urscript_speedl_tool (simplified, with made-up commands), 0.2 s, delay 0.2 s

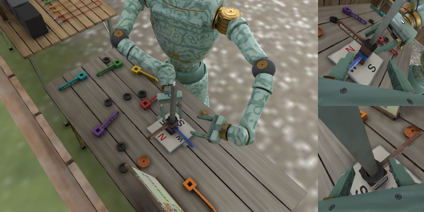R 55 1044 684, 13 67 -74, -99 0 -17, 68. L 157 1000 616, -79 39 48, 41 -25 88, 68. Base. Camera 1871, -1 81 58, 100 1 0

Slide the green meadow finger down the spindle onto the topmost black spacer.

right: speedl(in_tool([-0.005, 0.005, -0.137, 0.01, 0.02, -0.02]), a=5)
right: rq_move(97)
left: speedl(in_tool([0.000, 0.000, 0.000, 0.00, 0.00, 0.00]), a=5)
left: rq_move(97)
set_base([0.000, 0.000, 0.00])
